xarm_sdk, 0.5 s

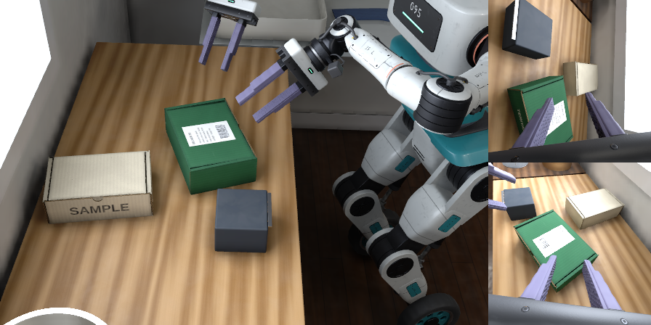R 601 -126 188, 48 51 -72, 73 -69 0, 50. L 578 100 207, 81 1 -59, 59 2 81, 60. Base. Camera 940 1148 1024, -24 -71 -66, -96 29 3
right.set_servo_cartesian([601.0, -126.0, 187.5, -179.8, -44.0, 46.5])
right.set_gripper_position(332)
left.set_servo_cartesian([578.0, 99.9, 207.3, 126.3, 0.2, 91.2])
left.set_gripper_position(397)
base.move(0.0, 0.0, 0.0)

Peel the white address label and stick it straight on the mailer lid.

right.set_servo_cartesian([602.1, -125.1, 186.3, -179.9, -43.9, 46.4])
left.set_servo_cartesian([577.9, 99.5, 207.5, 126.3, 0.2, 91.2])
base.move(0.1, 0.0, 0.0)
